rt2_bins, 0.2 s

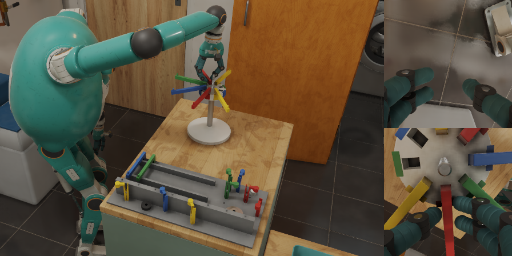R 524 -230 1116, -4 0 -100, -100 -9 4, 12, tips 0 -15 145, 12 13 146, -12 14 146. L 67 331 372, -7 -6 -100, -36 -93 9, 30, tips 0 24 146, 12 -23 147, -12 -23 147. Base. Camera 174 -1514 1829, 18 79 -58, 98 -19 5

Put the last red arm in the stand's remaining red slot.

0 128 128 135 128 128 128 229 128 128 128 128 129 127 128 128 128 128 128 128 128 128 128 193 128 128 128 128 128 128 128 128 128 128 128 128
